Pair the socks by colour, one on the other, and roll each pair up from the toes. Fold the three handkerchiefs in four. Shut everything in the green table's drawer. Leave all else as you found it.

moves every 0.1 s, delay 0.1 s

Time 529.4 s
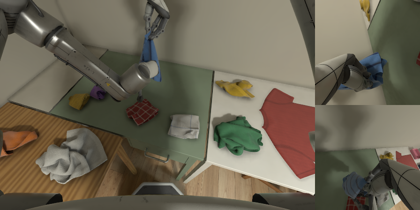C553 R493567392464591481582541540000t518546634i526555636m507552636r489551631e547495325 L482606381456554572413493452000t517456635i526448635m505450635r489448632e412520330 E500553

R508500496499493500500t505538479 L491495494495515503500t505460478
R508500496499493500500t505538479 L492494495495515503500t505461478
R508500496499494499500t505538479 L492494496494515503500t505461478
R508500497499494499500t505538479 L492494497494516503500t505461478
R508500497500493500500t505538479 L492493498495516503500t505461478
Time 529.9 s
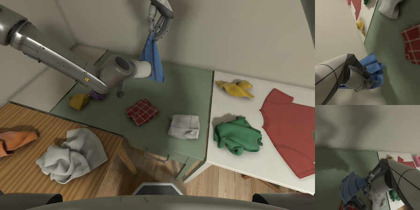C553 R497568390468591475577541549000t518546634i526555636m507552636r489551631e551494325 L478604379474559576403484480000t518455635i526447635m505450635r489448632e398515322 E500553

R508500496500493500500t505538479 L493493500495515503500t505461478
R508500495499493499500t505538479 L494493501495515504500t505461478
R508500495499493499500t505538479 L494493502495515506500t505461478
R508501495499493499500t505538479 L493493502496515508500t505461478
R508501495499492498500t505538479 L494491503496515508500t505461478
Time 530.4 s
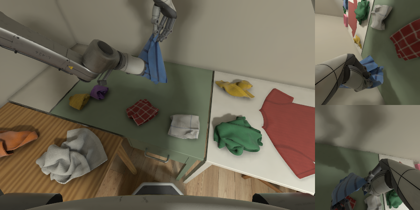C553 R501568388473591470571541558000t518546634i526555636m507552636r489551631e555493324 L475601380490564576404475509000t518455634i526447635m505450635r489448632e393508316 E500553

R509502495500492498500t505538479 L494491503496515508500t505461478
R508502494500493499500t505538479 L493490503496514508500t505461478
R508502494499493499500t505538479 L493490503496514508500t505461479
R508503494499492498500t505538479 L493490504495515509500t505461479
R509503495500492498500t505538479 L494490504496515509500t505461479e515487501
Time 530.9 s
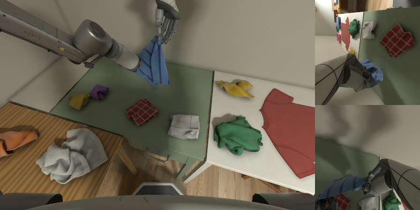C553 R505570386480591465563539567000t518546634i526555636m507552636r489551631e558492324 L471597382502569573415463537000t518455634i526447635m505449635r489448632e398497313 E500553

R508503495500493499500t505538479 L494490504496515508500t505462479e513491502
R507503494499493499500t505538479 L494490503496515508500t505462479e513494503
R507503494499493498500t505538479 L495489503496515508500t505462479e511497505
R507503494500493498500t505538479 L495490503496514509500t505462479e510501506
R506502495500492498500t505538479 L496491503496514509500t505462479e509504508
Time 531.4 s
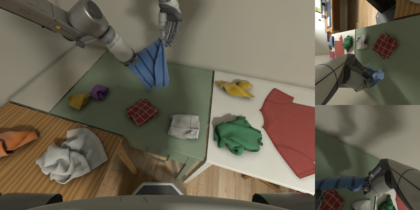C553 R509572384488592462555538574000t518546634i526555636m507552636r489551631e561491323 L468592384511574566435455561000t518455634i526447635m505449635r489448632e402493314 E500553

R506503496499492499500t505538479 L498491502498514508500t505462479e507506508
R505503496500493499500t505538479 L498491502500514507500t505462479e503506506
R505504495500494499500t505538479 L499492502502513507500t505462479e502507505
R505502495500494498500t505538479 L499492502503513506500t505462479e501508505
R505502495500493498500t505538479 L499492503503513506500t505462479e501508506
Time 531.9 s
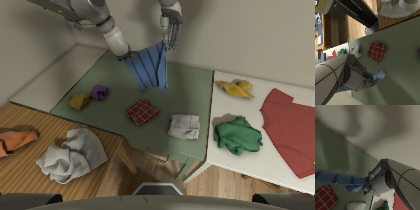C553 R511574382495592460546537581000t518546634i526555636m507552636r489551631e563490322 L467588385517577562459448575000t518455634i526447635m505449635r489448632e403495315 E500553

R504502496500493499500t505538479 L500491504503513506500t505462479e502509507
R504503496500494499500t505538479 L501491504503513507500t505462479e503509507
R505504496500494499500t505538479 L501492504503513507500t505462479
R504503495500493499500t505538479 L501492505503513506500t505462479
R504503495501493499500t505538479 L501491505503513506500t505462479
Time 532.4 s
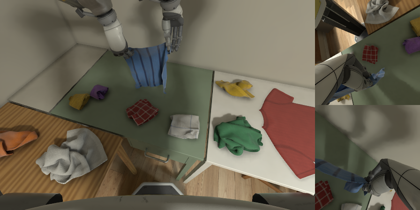C553 R514576380502592460537536586000t518546634i526555636m507552636r489551631e565490322 L466584388524576561484441579000t518455634i526447635m505449635r489448632e404497317 E500553

R503503496501493499500t505538479 L502492505503513507500t505462479
R503503495500494498500t505538479 L502492505503513507500t505462479
R503504496500494498500t505538479 L503492505503513506500t505462479
R503503497500493499500t505538479 L503491505503513506500t505462479
R502502497t505538479 L502494503502510505500t505462479
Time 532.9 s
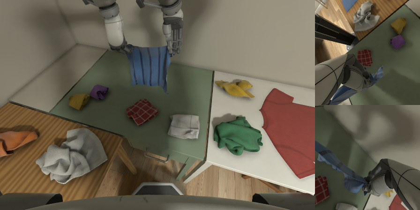C553 R515578379510592462527535590000t518546634i526555636m507552636r489551631e567490322 L467580391530575558511437577000t518454634i526447635m505449635r489448632e409496318 E500553

R501500497500498500500t505538479 L502496501t505462479
Rt505538479 Lt505462479
R500499499t505538479 Lt505462479
Rt505538479 Lt505462479
Rt505538479 Lt505462479
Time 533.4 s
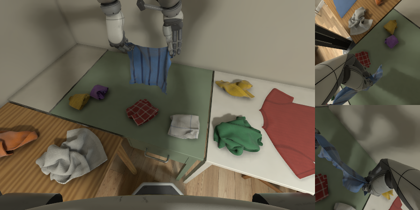C553 R515579378511592462524535591000t518546634i526555636m507552636r489551631e567490322 L468579392531576557517436575000t518454634i526447635m505449635r489448632e410495319 E500553

Rt505538479 Lt505462479
Rt505538479 Lt505462479
Rt505538479 Lt505462479
Rt505538479 Lt505462479
Rt505538479 Lt505462479
Rt505538479 Lt505462479
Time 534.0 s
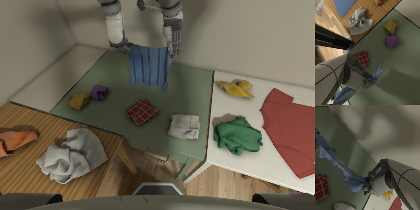C553 R515579378511592462524535591000t518546634i526555636m507552636r489551631e567490322 L468579392531576557517436575000t518454634i526447635m505449635r489448632e410495319 E500553

R500505491501499499500t505538479e495499500 L498505492501500500500t505462479
R498514482502499498500t505538479 L494513483t505462479
R497518479502499498500t505538479 L493517480502500501500t505462479
R498518482502499498500t505538479 L494517484502500501500t505462479e490509500
R499517489502498498500t505538479 L497516490502500501500t505462479e492512503
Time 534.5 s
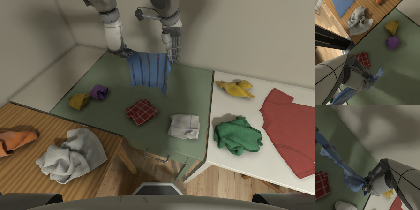C553 R515585372514592464524532592000t518546634i526555636m507552636r489551631e565488321 L466585386531575559518434573000t518454634i526447635m505449635r489448632e406496317 E500553

R500517493t505538479 L498516494t505462479
R502515500502499499500t505538479 L501514500501500501500t505462479
R504512506504500498500t505538479 L503513506t505462479
R506510514506500498500t505538479 L506510514t505462479
R507510520506500499500t505538479 L508509521t505462479
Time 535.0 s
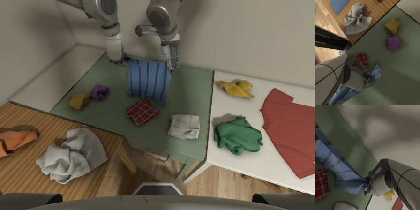C553 R515593373517593469524527593000t518546634i526555636m507552636r489551631e561491323 L465593387530574561518433572000t518454634i526447635m505449635r489448632e406501320 E500553

R508510524506500499500t505538479 L509510526t505462479
R509511526506500499500t505538479e500519511 L509511527t505462479
R509514525506500499500t505538479e501522512 L509513526t505462479
R509517524506500498500t505538479 L509516524t505462479
R508520523507499498500t505538479 L509520524t505462479
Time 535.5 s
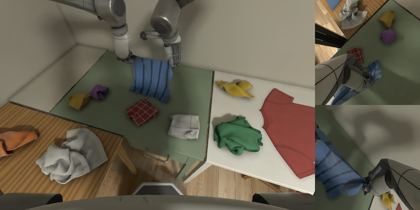C553 R520600386519596478524517596000t518546634i526554636m507552636r489551631e560499327 L470600401530574560518434573000t518454634i526447635m505449635r489448632e415511328 E500553

R508522523507499499500t505538479 L508522525t505462479
R508523522507500499500t505538479e500530513 L508523523t505462479
R507522521507500499500t505538479e499530512 L508522521t505462479
R507521518506500499500t505538479e495525509 L507521519t505462479
R506519515506500499500t505538479e492521507 L506519515t505462479
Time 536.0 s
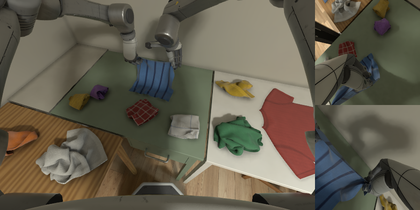C553 R523612399522597489524506597000t518546634i526554636m507552636r489551631e559511332 L474612414530574560518434573000t518454634i526447635m505449635r489448632e425527335 E500553

R504517512506500498500t505538479e491520506 L505517513t505462479
R504517511506500499500t505538479e495522507 L504516512t505462479
R504516510505500499500t505538479e499524507 L503516510t505462479
R504515508505500499500t505538479e499523506 L503515508t505462479
R502510505t505538479 L503510505t505462479
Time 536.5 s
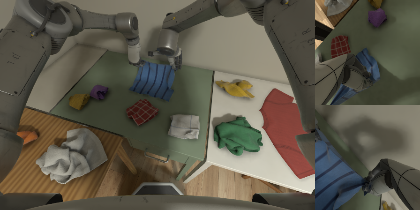C553 R526622407525597497524496597000t518546634i526554636m507552635r489551631e557520335 L476622421530574560518434573000t518454634i526447635m505449635r489448632e433539337 E500553

R501504501t505538479 L501503501t505462479
R500499499501500500500t505538479 Lt505462479
Rt505538479 Lt505462479
R500498498501500500500t505538479 Lt505462479
Rt505538479 Lt505462479
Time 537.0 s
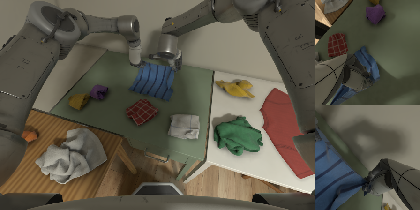C553 R526624408525597500524494597000t518546634i526554636m507552635r489551631e556521335 L476623422530574561518433572000t518454634i526447635m505449635r489448632e434540337 E500553

Rt505538479 Lt505462479
R500499499500499499500t505538479 Lt505462479
R501497501501496497500t505538479 L500498499t505462479
R501495503501494495500t505538479 L500496499501500499500t505462479
R501493504501492493500t505538479 L501496499t505462479
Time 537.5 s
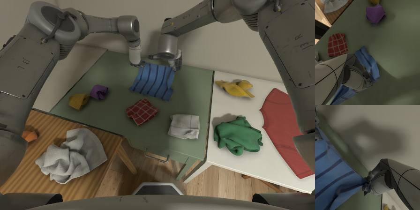C553 R526623408528596502521492598000t518546634i526554636m507552635r489551631e556520335 L476623423530574561518433572000t518454634i526447635m505449635r489448632e434540337 E500553

R501493504502490491500t505538479 L500496500501501499500t505462479
R501493505502489491500t505538479e498504501 L501496500t505462479
R501493505502489491500t505538479e503507502 L500495500501501499500t505462479
R503493505502490491500t505538479 L501495500501501499500t505462479
R502493504502490492500t505538479 L501495500501501499500t505462479
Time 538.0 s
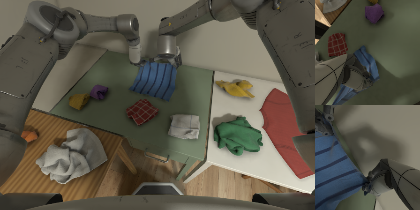C553 R527620412541590510501488599000t518546634i526554636m507552636r489551631e555520335 L476622424532572561518432571000t518454634i526447635m505449635r489448632e433540337 E500553

R501493504502491493500t505538479 L500496500t505462479
R500494503501493494500t505538479 L500497499501500499500t505462479
Rt505538479 L501498499t505462479
Rt505538479 Lt505462479
Rt505538479 Lt505462479
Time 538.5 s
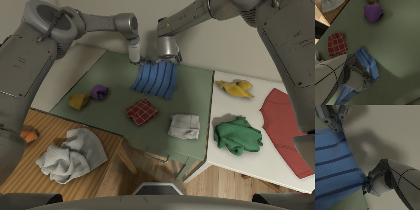C553 R528617414549586517488487598000t518546634i526554636m507552636r489551631e553518334 L477620425534571562517431570000t518454634i526447635m505449635r489448632e433540337 E500553

Rt505538479 Lt505462479
R501499498t505538479 Lt505462479
R500500495t505538479 L498499496t505462479
R495504486501501500500t505538479 L495501489499500501500t505462479
R491508477502503500500t505538479 L493504483498501501500t505462479
R489510473502503500500t505538479 L491506481498501501500t505462479
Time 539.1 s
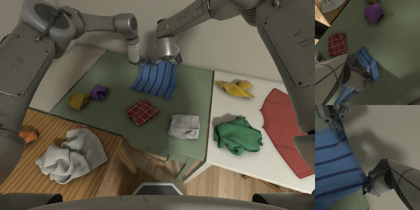C553 R526619411549586517489486598000t518546634i526554636m507552636r489551631e551517334 L475621422533572561518432571000t518454634i526447635m505449635r489448632e429537336 E500553

R489511473501503500500t505538479 L491508481498500501500t505462479
R491512475501503500500t505538479 L492509482498500502500t505462479
R491514476502503500500t505538479 L493510483497500502500t505462479
R491516477502504501500t505538479 L493512482497501502500t505462479
R490517477502505501500t505538479 L492514481497500502500t505462479
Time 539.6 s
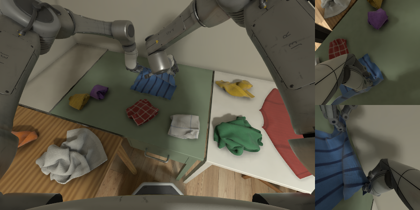C553 R521626398549585518495483598000t518546634i526554636m507552636r489551631e544520334 L471626413532575558520435573000t518454634i526447635m505449635r489448632e423535336 E500553

R491518477502505501500t505538479 L492516481498500503500t505462479
R491519477502504501500t505538479 L493517482498500503500t505462479e501504501
R493518481502504502500t505538479e494521503 L495516485497500503500t505462479
R494517485502504502500t505538479e503526505 L496515487497500503500t505462479
R496516487502504501500t505538479e507527505 L497515489497500503500t505462479
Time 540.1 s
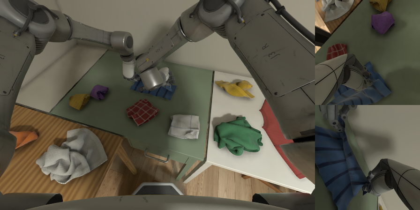C553 R516636387548586517504479598000t518546634i526555636m507552636r489551631e540529335 L467636405528579555523439576000t518454634i526447635m505449635r489448632e422536335 E500553

R497514489503503501500t505538479e506525504 L498512491498500502500t505462479
R498513490503503501500t505538479e503523503 L498511492498500502500t505462479
R498512492503503502500t505538479e502521502 L498510493498500502500t505462479
R499511494503503502500t505538479e501521502 L499510495498500502500t505462479
R500510496502502501500t505538479e504518501 L499508496499500502500t505462479
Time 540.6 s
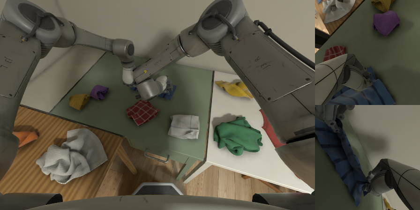C553 R514644383547586518510475596000t518546634i526555636m507552636r489551631e542539336 L466643401525582552525443578000t518455634i526447635m505449635r489448632e423539336 E500553

R500505498t505538479 L500504498t505462479
Rt505538479 Lt505462479
Rt505538479 Lt505462479
Rt505538479 L501498498t505462479
Rt505538479 Lt505462479
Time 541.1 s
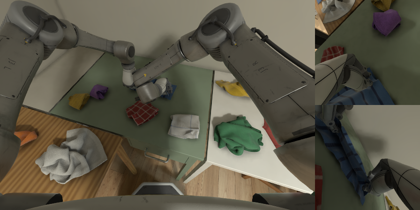C553 R514645382547586518511473596000t518546634i526555636m507552636r489551631e542541336 L465644400524582551525444579000t518455634i526447635m505449635r489448632e424540336 E500553

R501499499t505538479 Lt505462479
Rt505538479 Lt505462479
R502496501501501501500t505538479 Lt505462479
R504488505500501501500t505538479 Lt505462479
R505483507499501501500t505538479 Lt505462479
R505486507499501501500t505538479 L501499498t505462479
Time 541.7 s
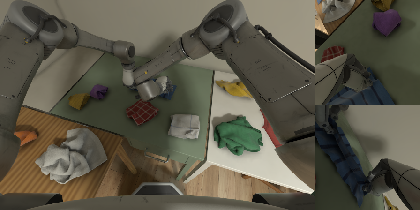C553 R515641384546587517513474596000t518546634i526555636m507552636r489551631e544538337 L465644400524583551525444579000t518455634i526447635m505449635r489448632e424540336 E500553

R504492506500501502500t505538479 Lt505462479
R503499505t505538479 L500499498t505462479
R502506504501501501500t505538479 Lt505462479
R502513502502501501500t505538479 Lt505462479
R501514501t505538479 L500499498t505462479
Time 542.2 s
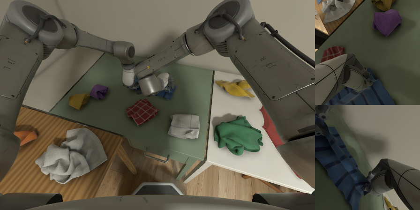C553 R516643387545588517515474595000t518546634i526555636m507552636r489551631e545539337 L465644400524583551525444579000t518455634i526447635m505449635r489448632e423539336 E500553

R501508500t505538479 Lt505462479
Rt505538479 Lt505462479
Rt505538479 Lt505462479
Rt505538479 Lt505462479
Rt505538479 Lt505462479
Rt505535481i493478489m499489494r500501500 Lt504465481i493521490m500510494r500499500
Rt501518491i497493497m499501497r500509501 Lt502481491i497507496m501498498r500491501
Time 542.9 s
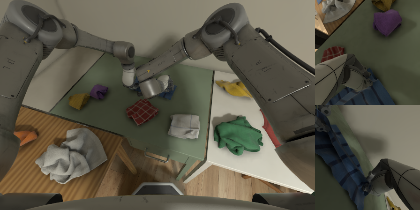C553 R516645387544588518515473595000t518546634i526555636m505551635r489552631e545541337 L465644400524583551525444579000t518455634i526447635m505449635r489448632e423539336 E500553

Rt498493499i500511500m502511499r500515501 Lt498507499i499488501m501484501r500478502
Rt497479500i500521500m502520501r500525502 Lt496521501i500483500m501480501r500479500
Rt496475501i499519498m502517500r500516500 Lt496524501i499480500m500484499r500486499
Rt497484501i499512499m501514501 Lt498515500i499486499m500488499
Rt499496500i499503499m501507500r500502499 Lt499504500i499494500m500494500r500498499
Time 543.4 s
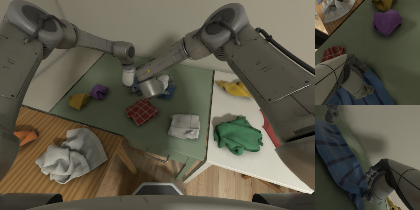C553 R516645387544588518515473595034t514525634i525577635m507573635r489575632e545541337 L465644400524583551525444579033t514475634i525424636m506427634r489424632e423539336 E500553

Ri500499500 Lt500499500
L501498499i500501500
R501499500 L501498500
R501499501 L501497501
R501498501 L501497500
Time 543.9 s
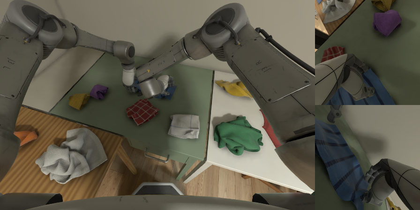C553 R516645388544588518515473595034t514525634i525576635m507576635r489576632e545541337 L465644400524583551526444579034t514474634i525424635m507424635r488424631e424539336 E500553

L501497499
R501497499 L501497498
R502497498 L500496497
R502496496 L500495496
R501495495 L499494495
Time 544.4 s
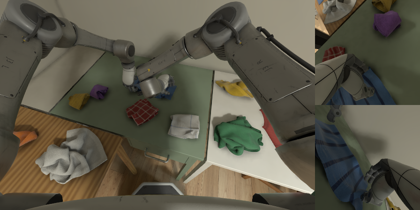C553 R517644387544588518515473595034t514525634i525576635m507576635r489576632e545540337 L465643399524583551525444579034t514474634i525424635m507424635r488424631e423538336 E500553

R501494494 L499492493
R501492492 L498490493
R501489491 L499488492
R501486491 L499485491
R501482491 L498481491
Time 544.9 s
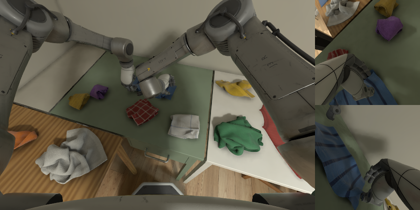C553 R517639384544588518515473595034t514525634i525576635m507576635r489576632e546535337 L464638396524582551525444579034t514474634i525424635m507424635r488424631e420532334 E500553

R504479490499500501500 L499479493499498500500
R509479488498499505500 L503482496496492501500
R514480488497498509500 L506485500495487501500
R518481488497497510500 L508487502495485501500e507508503
R518481488496497510500 L507487502495485500500
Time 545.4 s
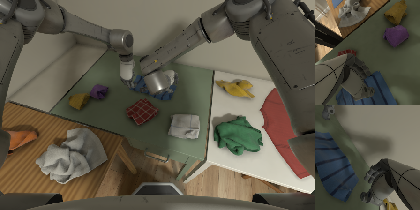C553 R521629378534592517514477596034t514525634i525576635m507576635r489576632e558523336 L465629395515586549513449585033t514474634i525424635m507424635r489424631e420528334 E500553

R517482487496497510500 L506489501494485500500
R518483488496497510500 L506490501494484501500
R519485489497497510500 L507492501495484501500
R519486490497498510500 L508494501495485500500
R519486490497498509500 L507496501495485499500
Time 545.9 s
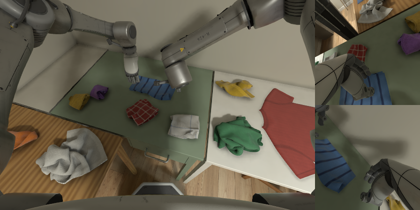C553 R530622372516598512512486598034t514525634i525576635m507576635r489576632e579514331 L468625396501591542488458590033t514474634i525424635m507424635r488424631e425531335 E500553

R520486490497498509500 L506497501495485498500
R520487490498499509500 L507497501495484498500
R521488490498499509500 L508497501495484498500
R521489491498499509500 L507497501495484498500
R521489491497498510500 L507498501495485498500
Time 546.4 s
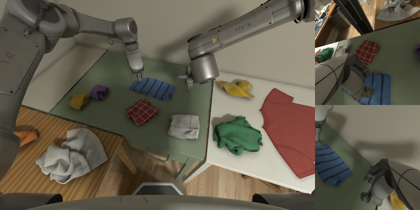C553 R540615367499600508511492599034t514525634i525576635m507576635r489576632e600509321 L471624397493595532460468586033t514474634i525424635m507424635r488424631e428536337 E500553

R521489491497498510500 L507498500495485498500
R522490491498499509500 L508499500495484497500
R522491492498499509500 L508498500495484497500
R522492492498499509500 L507499500494485498500
R523492493498499509500 L507499500494485498500
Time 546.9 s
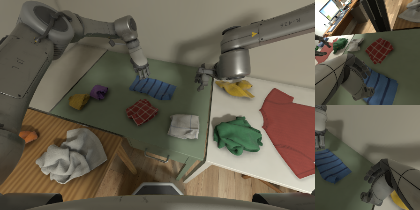C553 R551610363482598504510498600034t514525634i525576635m507576635r489576631e620508307 L475624397490598519436479574033t514474634i525424635m507424635r489424631e431541337 E500553

R520493494498499508500 L507499500496487498500
R511495497499499505500 L504498499498492499500
L500499498
hold
hold
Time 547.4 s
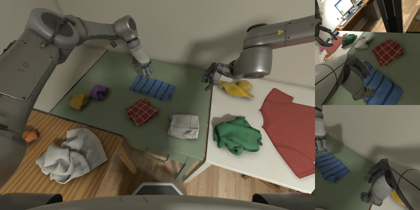C553 R556609362474597502508500600034t514525634i525576635m507576635r489576632e626508300 L477624397489598513427483566033t514474634i525424635m507424635r489424631e431544337 E500553

hold
hold
R499500498 L499499498
R498500498 L498499498
hold
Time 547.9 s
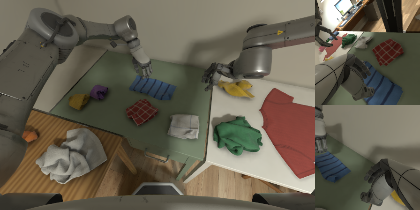C553 R556609362474597502509500600034t514525634i525576635m507576635r489576632e626508300 L477624397489598514427483566033t514474634i525424635m507424635r489424631e431543337 E500553

hold
L499499498
Lt500501500i500499500m500499500r500499500
L505505498499496498500t499505500i500495500m500496500r500495500
L513512498497490496500t499508500i500492500m500492500r500492500
L516517498496487496500t498509500i500491500m500490500r500491500
